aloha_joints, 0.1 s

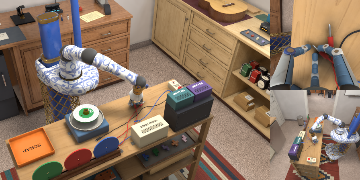R joints 12 60 47 81 -27 68 62, 494 190 19, -31 14 -94, 85 -40 -34, 21, tips 0 -22 147, 15 9 146, -15 9 147. Torso joints 541. Base. Camera 1575 -841 1385, -55 53 -64, 66 75 5
[0.202, 1.051, 0.824, 1.419, -0.471, 1.190, 1.082, 0.15, 0.000, -0.022, 0.147, 0.015, 0.009, 0.146, -0.015, 0.009, 0.147, 0.541, 0.000, 0.000, 0.000]

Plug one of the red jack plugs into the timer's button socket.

[0.202, 1.051, 0.824, 1.419, -0.471, 1.190, 1.082, 0.12, 0.000, -0.022, 0.147, 0.012, 0.007, 0.146, -0.013, 0.007, 0.146, 0.541, 0.000, 0.000, 0.000]
